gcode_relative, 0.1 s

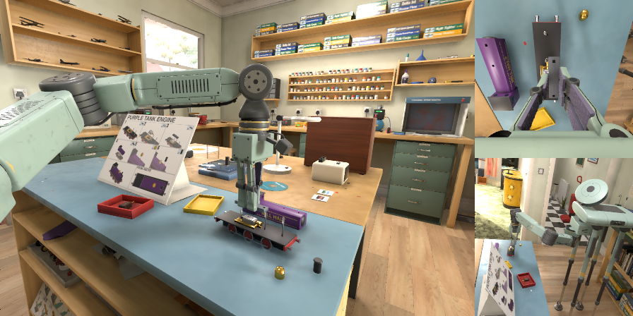R 683 -60 100, -1 0 -100, -100 7 0, 17. Base. Camera 258 -315 294, 80 56 -20, 57 -82 2

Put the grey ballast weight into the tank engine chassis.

G91 G1 X3.2 Y0.6 Z-0.4 A0.0 B0.0 C0.0 S0.1
